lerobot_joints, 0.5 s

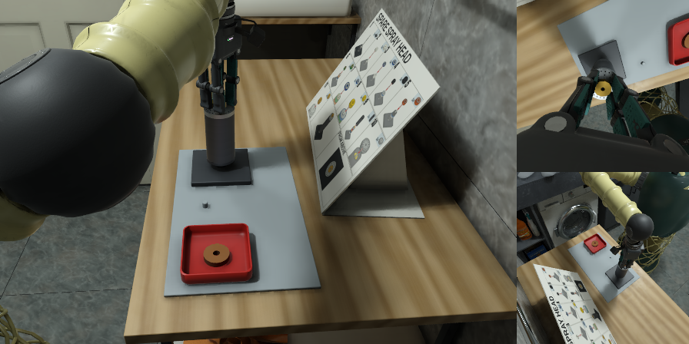R joints 116 5 87 87 -64 -90 -62, 643 243 172, 0 1 -100, -60 -80 -1, 24. Torso joints 425. Camera 644 -502 540, 8 80 -59, 100 -9 2
{"j1.pos": 116.1, "j2.pos": 4.8, "j3.pos": 87.0, "j4.pos": 86.7, "j5.pos": -63.8, "j6.pos": -90.3, "j7.pos": -61.6, "grip.pos": 22, "t1.pos": 424.8}

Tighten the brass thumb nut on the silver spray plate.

{"j1.pos": 122.6, "j2.pos": 3.9, "j3.pos": 79.0, "j4.pos": 86.5, "j5.pos": -56.7, "j6.pos": -84.5, "j7.pos": -3.2, "grip.pos": 14, "t1.pos": 424.8}
